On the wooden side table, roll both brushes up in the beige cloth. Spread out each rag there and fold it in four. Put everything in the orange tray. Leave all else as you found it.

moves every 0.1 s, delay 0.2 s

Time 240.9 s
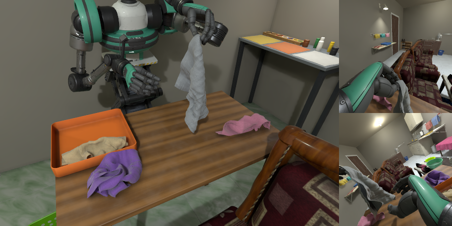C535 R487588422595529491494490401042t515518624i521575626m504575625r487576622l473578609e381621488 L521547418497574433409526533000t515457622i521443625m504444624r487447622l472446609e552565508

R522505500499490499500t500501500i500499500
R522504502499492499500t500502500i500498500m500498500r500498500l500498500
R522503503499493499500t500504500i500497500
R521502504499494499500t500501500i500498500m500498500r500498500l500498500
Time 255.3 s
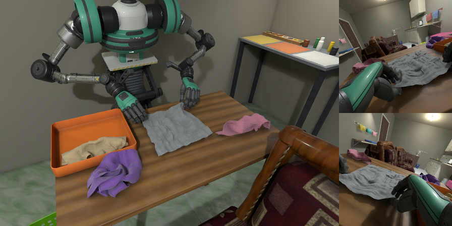C535 R469634433552585491542466416011t515534624i521562626m504560625r488560622l472562609e351602481 L515633456477585453457534584022t515472624i521434625m504435625r487434622l472432609e554595577

R487496514501501504500t500493500i500506500m500506500r500507500l500507500 L516496517502500501500t500506500i500494500m500494500r500494500l500494500
R488495513501502505500t500499500i500501500m500501500r500501500l500502500 L516495517503500501500t500502500i500498500m500498500r500498500l500498500
R493490507501502506500t500494500i500506500m500507500r500506500l500507500 L513491512505499501500t500506500i500495500m500494500r500495500l500494500
R498487502502502507500t500498500i500502500m500502500r500501500l500502500e504496485 L507488508506499500500t500502500i500498500m500498500r500498500l500498500
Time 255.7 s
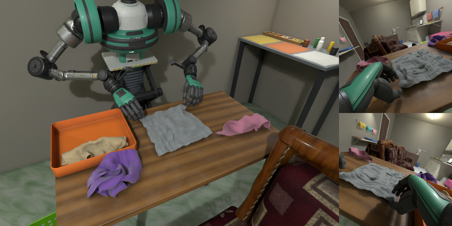C535 R464632438548588492543469415022t515528624i521565626m504565625r487566622l472568609e347599482 L521632462476586455457532584032t515476624i521429625m504430625r487429622l472427609e558585581

R501482498504501508500t500493500i500507500m500507500r500507500l500507500e510499479 L504483504508499499500t500506500i500495500m500495500r500495500l500495500
R502479497505501508500t500498500i500501500m500501500r500501500l500501500e514501478 L502480503510499498500t500502500i500498500m500498500r500498500l500498500
R502478497504501508500t500493500i500506500m500506500r500506500l500506500 L501479502510499497500t500505500i500495500m500495500r500495500l500495500
R502480498503501507500t500492500i500508500m500508500r500508500l500508500 L501482501508499497500
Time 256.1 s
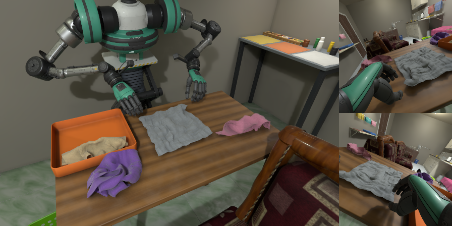C535 R464627438539592494544476413031t515524624i521570626m504570625r487570622l472573610e349598478 L523627465477590462456525586040t515480624i521426625m504426625r487425622l472423609e561579581

R501488499 L500489501505499498500
hold
hold
hold
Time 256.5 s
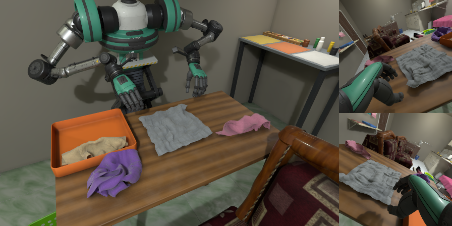C535 R464621438532595497544482412047t515516624i521578626m504578625r487579622l472581610e354600471 L524621465480594471455517588047t515484624i521422625m504422625r487421622l472419609e563577577

hold
R507500492501500502500t500499500 L500500490502499499500t500501500l500499500
R514501484501500504500i500501500m500501500r500501500l500501500 L499500480504499497500t500502500i500499500m500499500r500499500
R520501478501499506500t500499500 L497501471505499496500
R521502475501499506500t500499500i500501500m500501500 L497502468506498496500i500499500m500499500r500499500l500499500
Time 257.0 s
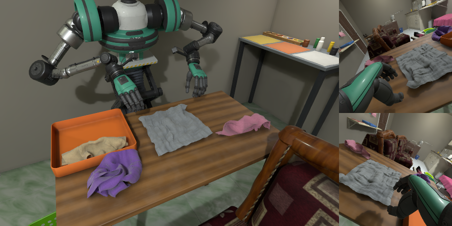C535 R466621435530595498545484412048t515515624i521578626m504579625r487579622l472581610e359602469 L524621462482595473454516587048t515485624i521422625m504421625r487421622l472419609e562584572

R522503474501499506500t500499500r500501500 L496502467507498496500i500499500
R522504474501499507500t500498500i500501500m500501500l500501500 L496502467507498496500t501501500i500499500m500499500r500499500l500499500e489520451
R520504476501499507500 L497503468506498496500
R519506477501500506500i500501500m500501500r500501500l500502500 L498505470506498496500t500501500i500499500m500499500r500498500l500499500
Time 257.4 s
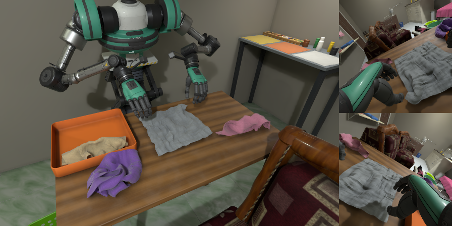C535 R475623425521598500548490413050t515514624i521579626m504580625r487580622l472582610e373605461 L522622449488598482453510588050t515486624i521421625m504420625r487420622l472418609e557596554

R517511479501500506500i500501500 L498510473506499497500t500501500m500499500
R514515480501500506500t500499500i500501500m500501500r500501500 L498515475506499498500t500501500i500499500m500499500l500499500
R511520484501499505500i500501500r500501500 L499520479505499498500i500499500
R508522488500500504500 L499522484503500498500
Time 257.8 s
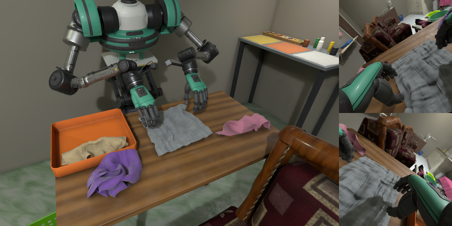C535 R482627416512599503549497413053t515513624i521580626m504581625r487581622l472584610e384605456 L521626438492599491451504587052t515487624i521420625m504419625r487418622l472417609e552599539

R505521494500500502500 L500521492502500499500
R502517498e499501502 L500517497
R500511500 L500510500
hold
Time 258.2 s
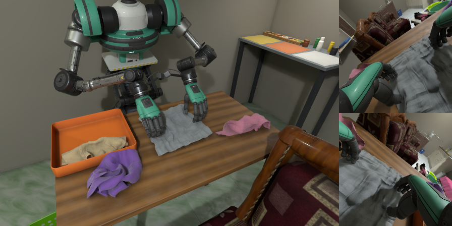C535 R484636413508600504549499413054t515512624i521581626m504581625r487582622l472584610e388606456 L522635434494600495451501587053t515487624i521419625m504419625r487418622l472416609e548601535

hold
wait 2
R499500500 L500500500
R500501500 L500501500
R500502500 L500502500
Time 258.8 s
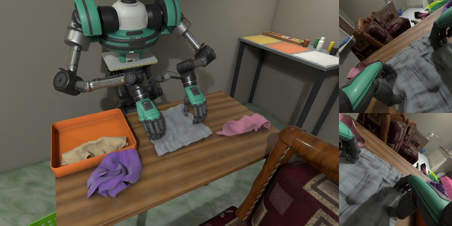C535 R484637413508600503549499413054t515512624i521581626m504581625r487582622l472584610e387606456 L521636434494600495451502587053t515487624i521419625m504419625r487418622l472416609e548602535

R500502501 L500502500
R500503501 L500503500
hold
R500502500t501500500
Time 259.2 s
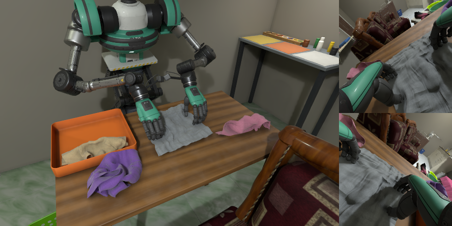C535 R484637413508600503549499413054t514513624i521581626m504581625r487582622l472584610e387606457 L521636434494600494451502587053t515487624i521419625m504419625r487418622l472416609e548602535

Rt501502500i500498500m500498500r500498500l501499500 Lt500499500r500502500l501502500
Rt501505500m500499500r500494500l501494500 Lt500495500i500503500m500501500r500506500l501506500
Rt501509500i500496500m500498500 Lt500490499i500505500m500502500
Rt501513498i500494499m500497499r500495500l500495500 Lt501487499i500506500m500503500l500504500
Rt501511498i500494499m500496499r500497500l500497500 L500502500t501489499i500506500m500504500r500503500l500503500
Rt500509499i500494500m500495500r500496500l500496500 Lt500492499i500505500m500505500r500504500l500504500
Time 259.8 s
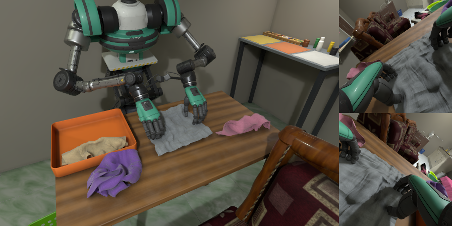C535 R484637413508600503549499413047t515517624i521578626m504580625r487576622l473578610e387606457 L521636434494600494451502587046t515482624i521423625m504420625r487424622l473422609e548602535

Rt500502500i500497500r500496500l500496500 Lt500497500m500505500r500505500l500504500
Rt500499501i500499500m500497501r500496500l500496500 Lt499500500m500505500r500505500l500504500
R500502501i500499500m500497501r500497500l500496500 L500502501i500501500l500504500
Rt500497500i500501500m500498500r500499500l500499500 Lt500503501i500499500m500502501r500501500l500501500
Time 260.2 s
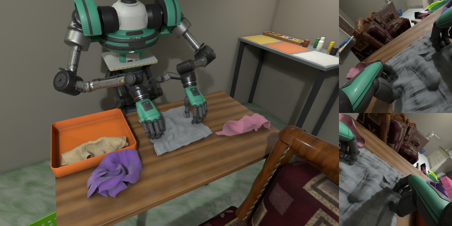C535 R484637413508600503549498413032t516527623i521572625m504575625r487572622l473574610e387606457 L521636434494600494451502587032t516473623i521428625m504424624r487428622l473426609e548602535

Rt499495500i500502500m500500501r500503500l500503500 Lt500506501i500498500m500499501r500496500l500496500
Rt499493501i500504500m500501500r500506500l500506500 Lt500508501i500496500m500498501r500494500l500494500
Rm500502500 Ll500495500
Rt500495501 Lt500506500
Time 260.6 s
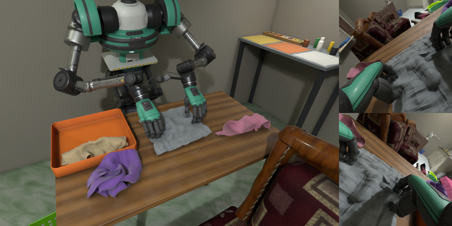C535 R484637413509600503549498413035t515523623i521573625m504574625r487572622l473574610e387606457 L521636434494600494451502587034t515476624i521427625m504426625r487428622l473426609e548602536

Rt500498501i500498501m500499501r500499500l500499500 Lt499503500i500502500m500500501r500501500l500501500
Rt500503500i500498500m500499500r500495500l500495500 Lt499500500i500500501m500499500r500503500
R500502500t500508499i500496500m500498500 Lt500494500i500502500m500501500r500505500l500505500
Rt501511498i500495499m500497499r500495500l500496500 Lt501489499i500504499m500502500
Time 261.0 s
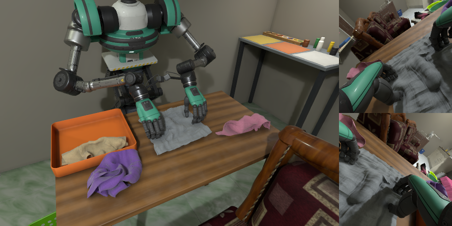C535 R484637413508600503549499413039t515521624i521574626m504575625r487575622l473576610e387606457 L521636434494600494451502587040t515481624i521426625m504426625r487425622l473423609e548602536

Lt501487498i500505499
Rt500507499i500496499m500496500r500497500l500497500 Lt501490498i500505499m500503500r500502500l500502500
Rt500503500 Lt500493499i500504500m500504500r500503500l500503500
Rt500500501i500499500r500498500l500497500 Lt500498500i500502500l500503500
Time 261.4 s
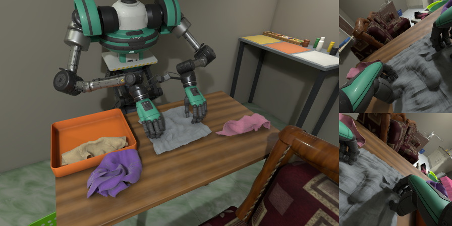C535 R484637413508600503549499413026t516530623i521570625m504572624r487569622l473572610e387606457 L521636434494600494451502587029t516472623i521429625m504427625r487430622l472428609e548602536

Rt500501500i500499500m500498500r500498500 Lt500498500i500502500m500503500r500503500l500503500
R500502500t499500500r500497500l500497500 Li500502500m500503500r500503500l500503500
Rt500499500 Lt500501501i500501500m500502501
Rt500497501i500500501m500499501 Lt499502501r500502500l500502500
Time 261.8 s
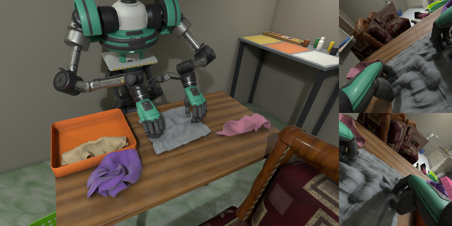C535 R484637413508600503549498413020t516533623i521567624m504569624r487566622l472568610e387606457 L521636434494600494451502587019t516466622i521433625m504431624r487433622l472431609e548602536

Rt500497501i500501501m500500501 L500502500t499503501r500502500l500502500
Rt500496501 Lr500502500l500502500
Rt500499501i500499500m500499501r500499500l500499499 Lt500502501
Lt500502501i500499501r500500499l501500500
Rt500502499i500498499m500498500r500499500l500499500 Lt500503501i500500501m500501501r500497500l500497500
Rt500507498i500496499m500497500r500498500l500499500 Lt500499500m500500501r500501500l500501500
Rt500509498i500495499m500496500l500498500 Lt500494499i500503499m500501500
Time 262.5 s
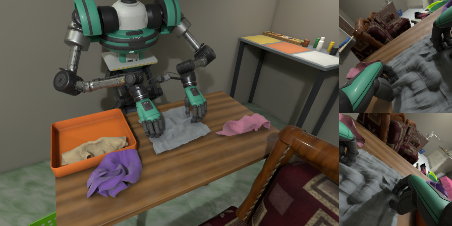C535 R484637413509600503549498413021t516531624i521567625m504568625r487564622l472565609e387606457 L521636434494600494451502587021t515469624i521433625m504433625r487437621l473434609e548602536

Rm500497500 Lt500491498i500504499m500502500l500503500
Rt499491502i500502501m500500501r500504500l500503500 Lt500495499i500503499
Rm500502501r500504500 Lt500499500i500501500r500501500l500501500
R500500500500500500500 L500500500500500500500r500502500l500501500
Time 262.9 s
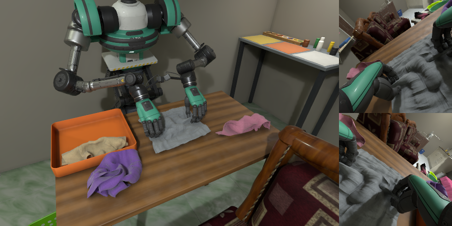C535 R484637413509600503549498413008t516540622i521562624m504564624r487562622l472564609e387606457 L521636434494600494451502587012t515463623i521436625m504435624r487438622l472436609e548602536

hold
Rt500496501m500502501 Ll500501500
Rt500496501m500502501 Lm500501500l500501500
hold
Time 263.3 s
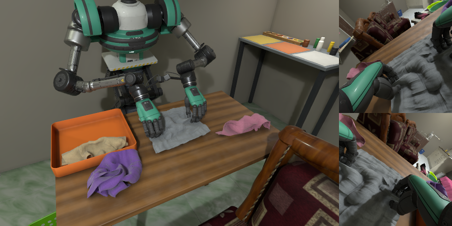C535 R484637413509600503549498413022t515529624i521565625m504566625r487566622l472567609e387606457 L521636434494600494451502587012t515463623i521436625m504436625r487440622l472438609e548602536

Rt500499500r500497500l500498500
Rt500504499i500498500m500499500r500495500l500495500 Lt500502500r500499500l500499500
Rt501509498i500496499m500498499r500495500 Lt500505501m500500501r500498500l500498500
Rt501511497i500495498m500497499 Lt500506501r500497500l500497500
Rt501509498i500496499 L500500500t500502501i500502501m500502501r500499500l501500500
R500500500m500498500r500499500l500499500 L500500500t500499500i500499500m500499500r500502500l500502500
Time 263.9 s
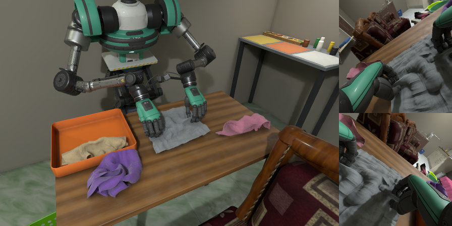C535 R484637413508600503549498413014t516534623i521562625m504564625r487561622l472563609e387606457 L521636433494600494451502587015t515466624i521436625m504437625r487438622l472436609e548602536

R500499500 L500500500t500493498i500502499m500501499r500503500l500503500
Rt500502500i500498500m500498500r500498500l500498500 L500499500t501488497i500505498m500502499r500504500l500503500
R500498500t499494503i500501501m500499501r500497500l500497500
Rt499496503i500499501m500497501 Lm500502500
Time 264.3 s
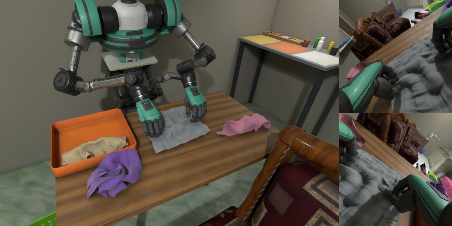C535 R484637413508600503549498413005t516541622i521559624m504562624r487560622l472561609e387606457 L521636434494600494451502587009t515462623i521439624m504438624r487440622l472438609e548602535

Rt499497502i500499501m500497501
Ri500497500m500496500 Lm500501500l500501500
R500500500t500504499i500499500m500499500r500497500l500497500 Lt500498499m500501500r500501500
Rt500509498i500497499m500498499 Li500502500
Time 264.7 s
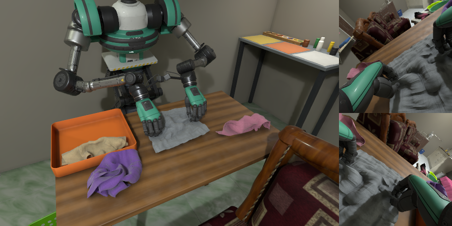C535 R484637413508600503549498413007t515537624i521558625m504559625r487557622l472559609e387606457 L521636433494600494451502587001t516457622i521441624m504440624r487442622l472440609e548602535

Rt501512496i500495498r500497500 Lm500501500
Rm500498499
Rm500498499l501499500 Lt500498500m500501500l500501500
hold
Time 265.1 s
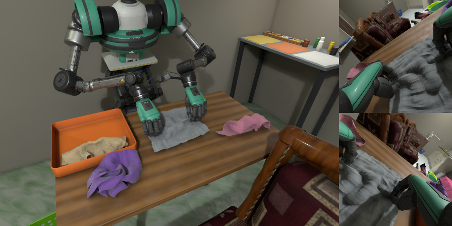C535 R484637413508600503549498413000t515542623i521557625m504557625r487554622l472556609e387606457 L521636433494600494451502587001t516457622i521442624m504441625r487443622l472441609e548602535

Lm500501500r500501500
Lt500497499i500503499l500501500
Lm500502500
Lr500501500
Lt500497499m500502499
Lt500496499
Ll500501500
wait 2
R500493500500500499500 L500493500499500500500
R499486500 L500486501
R499480500499500498500 L501480501498500501500
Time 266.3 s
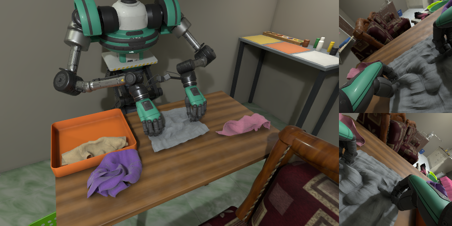C535 R484637413509600503549498413000t515542623i521557625m504557625r487554622l473555609e387606456 L521636433494600494451502587000t516456622i521441624m504441625r487444622l472443609e548602535

R499478500499501498500 L501479501498500501500
R499477500499501497500 L501478500498501501500
R499477499 L501477500498501501500
R499478498500500498500 L502478499498500501500
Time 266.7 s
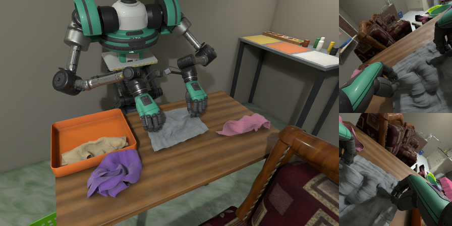C535 R484629412511599502548496413000t515542623i521557625m504557625r487554622l473555609e387605455 L522628434493599491451504587000t516456622i521441624m504441625r487444622l472443609e550600535

R500478497500500498500 L503478498498500501500
R501478495500501498500 L503478496498501501500
R502478494499501498500 L504478494
R503478492 L505478491498501500500
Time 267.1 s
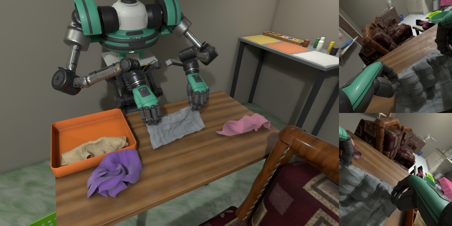C535 R484620412514599501548494413000t515542623i521557625m504557625r487554622l473555609e388603453 L522619433491599489452506588000t516456622i521441624m504441625r487444622l472443609e551598534

R504478491 L506479491
R504480491500500499500 L506480491498500500500
R503482491 L506482491e503491491
R503485492500501498500 L505485491
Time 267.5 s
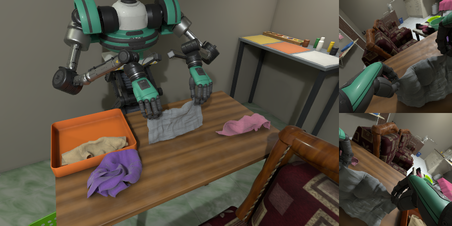C535 R485611408516599500547493412000t515542623i521557625m504557625r487554622l473555609e391600450 L525610430491599487453507588000t516456622i521441624m504441625r487444622l472443609e551596530

R503488493 L504488493499501500500
R502494496 L502493496
R501497499499500500500
hold
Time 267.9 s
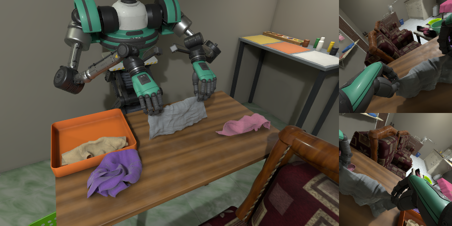C535 R487606405518598500546492412000t515542623i521557625m504557625r487554622l473555609e393599448 L526605426491598485453509588000t516456622i521441624m504441625r487444622l472443609e552593528

hold
R499500500
hold
hold
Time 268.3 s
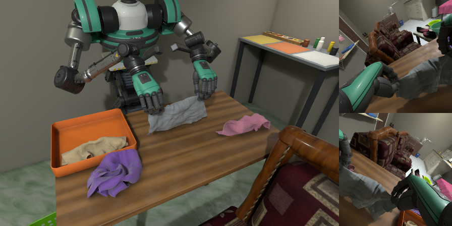C535 R487605405518598500546491412000t515542623i521557625m504557625r487554622l473555609e393599448 L527605426491598485454509588000t516456622i521441624m504441625r487444622l472443609e552593527

hold
hold
hold
hold
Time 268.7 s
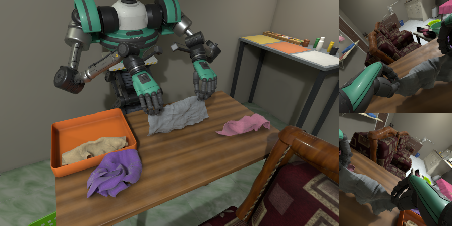C535 R487605405518598499546491412000t515542623i521557625m504557625r487554622l473555609e393599448 L527605426491598485454509588000t516456622i521441624m504441625r487444622l472443609e552593528

hold
hold
hold
hold
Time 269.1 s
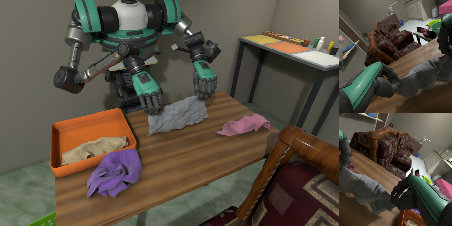C535 R487605405518598499546491412000t515542623i521557625m504557625r487554622l473555609e393599448 L527605426491598485454509588000t516456622i521441624m504441625r487444622l472443609e552593528

hold
hold
hold
hold
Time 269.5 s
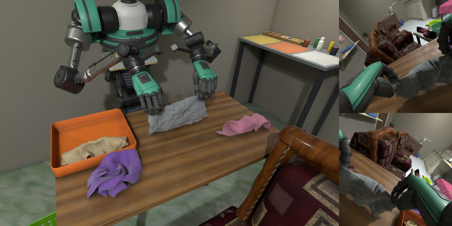C535 R487605405518598499546491412000t515542623i521557625m504557625r487554622l473555609e393599448 L527605426491598485454509588000t516456622i521441624m504441625r487444622l472443609e552593528

hold
hold
hold
hold
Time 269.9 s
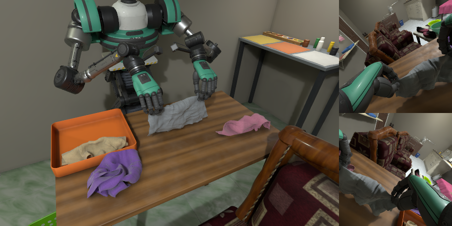C535 R487605405518598499546491412000t515542623i521557625m504557625r487554622l473555609e393599448 L527605426491598485454509588000t516456622i521441624m504441625r487444622l472443609e552593528

R497504507498500499500 L496504506498500500500
R493508514497501498500e484506507 L493508513497501499500
R490512519495501497500 L491512518495501498500
R489512520494501497500 L491512519494501497500
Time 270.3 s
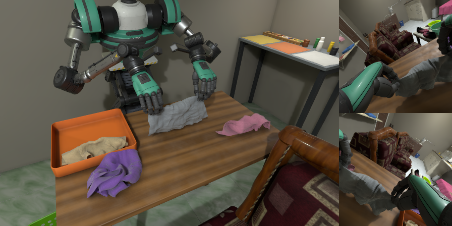C535 R485607407519598497546489412000t515542623i521557625m504557625r487554622l473555609e390600450 L525606428491598483454511588000t516456622i521441624m504441625r487444622l472443609e553594530

R491514519494500497500 L491514518494501497500
R492514516495500497500 L492513516495501497500
R493514514495500497500 L492514514495500497500
R493513514495500498500 L492513513495500498500
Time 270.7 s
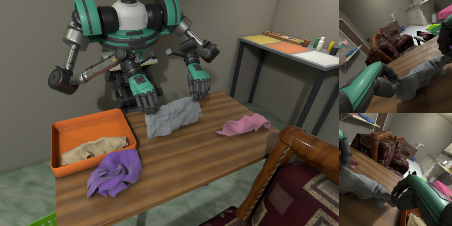C535 R482612414523597489544479413000t515542623i521557625m504557625r487554622l473555609e382604456 L522612435495597475456520587000t516456622i521441624m504441625r487444622l472443609e554598540

R493514514495500498500 L493514513495500498500
R493514513495500497500 L494514513495500497500
R494515513494500497500 L494515513494500497500
R494515513494500497500 L493514513494500497500
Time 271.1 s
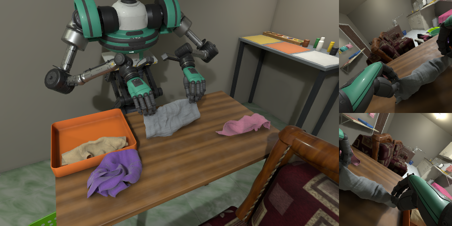C535 R479618419527595482543472414000t515542623i521557625m504557625r487554622l473555609e375606461 L520617440499595468457528586000t516456622i521441624m504441625r487444622l472443609e553600548

R493515513494500497500 L493515513494499497500
R493515513494500497500 L493515513494499497500e498502518
R493516513494500497500 L493516513494500497500
R493516514494500497500 L493516513494500497500
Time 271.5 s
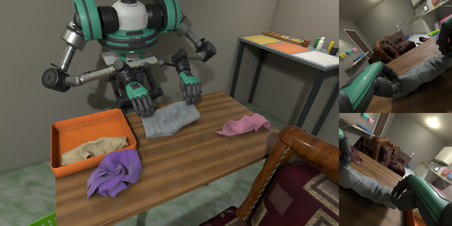C535 R477623424530592475542464417000t515542623i521557625m504557625r487554622l473555609e370607466 L517622444502592461457536583000t516456622i521441624m504441625r487444622l472443609e552601554

R493516514494500497500 L493516514495500497500
R493516515495500497500 L493516514495500497500
R492516516495500498500 L492515516495500498500
R492515515496500498500e488498513 L492514516495500498500
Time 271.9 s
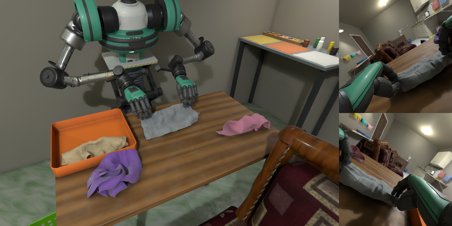C535 R474630430535588467540454421000t515542623i521557625m504557625r487554622l473555609e362608475 L514629450507588453460545579000t516456622i521441624m504441625r487444622l472443609e550602563

R495509510 L494509511
R498504504
hold
hold
